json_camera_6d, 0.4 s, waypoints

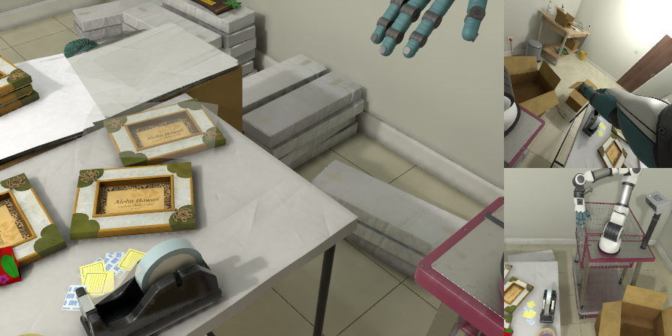R 234 -156 668, -1 77 64, -76 41 -50, 34, tips 66 96 78, 26 140 101, 4 151 104, -17 142 101. Camera 762, 1 -76 -64
{"arm": {"position": [0.234, -0.156, 0.668], "rotation": [0.649, 0.493, -0.580, -0.761, 0.415, -0.499], "gripper": 0.034, "thumb": [0.066, 0.096, 0.078], "index": [0.026, 0.140, 0.101], "middle": [0.004, 0.151, 0.104], "ring": [-0.017, 0.142, 0.101]}}

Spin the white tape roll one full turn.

{"arm": {"position": [0.234, -0.156, 0.668], "rotation": [0.650, 0.493, -0.579, -0.760, 0.415, -0.500], "gripper": 0.000, "thumb": [0.047, 0.072, 0.088], "index": [0.017, 0.068, 0.128], "middle": [0.005, 0.061, 0.106], "ring": [-0.014, 0.071, 0.112]}}
